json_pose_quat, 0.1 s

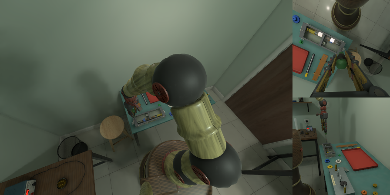R 425 223 971, -1 0 -100, -66 76 0, 31. Base. Camera 46 184 1741, 55 -8 -83, -15 -99 0
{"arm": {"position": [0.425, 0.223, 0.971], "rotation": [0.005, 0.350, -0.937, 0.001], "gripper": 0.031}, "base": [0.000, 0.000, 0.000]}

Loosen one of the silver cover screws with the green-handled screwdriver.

{"arm": {"position": [0.424, 0.228, 0.971], "rotation": [0.004, 0.087, -0.996, 0.001], "gripper": 0.000}}
